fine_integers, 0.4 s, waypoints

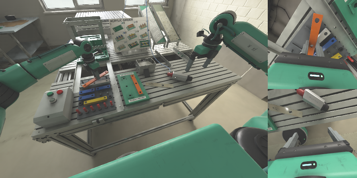R 449 -491 181, 0 -1 -100, 0 -100 1, 110. L 683 70 66, -2 -5 -100, -84 -54 5, 25. Camera 131 -25 483, 65 -20 -74, -30 -95 0
44868,-49114,18119,31359,3,32,11000,68298,6993,6607,27132,-14710,90,2475

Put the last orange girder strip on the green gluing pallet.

44866,-49099,18125,31361,9,37,11000,63314,-2206,6990,29117,-7449,125,0
